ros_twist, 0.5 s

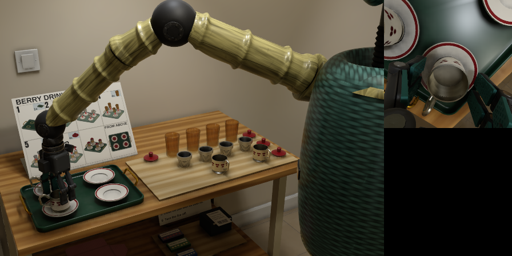R 905 -95 77, 1 0 -100, -88 47 -1, 76. Base. Camera 269 997 809, 18 -90 -39, -98 -19 0

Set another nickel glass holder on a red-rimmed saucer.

twist: {linear: {x: -0.093, y: -0.075, z: 0.080}, angular: {x: 0.00, y: -0.01, z: 0.17}}
gripper: {position: 0.075}
cmd_vel: {linear: {x: 0.000, y: 0.000}, angular: {z: 0.000}}
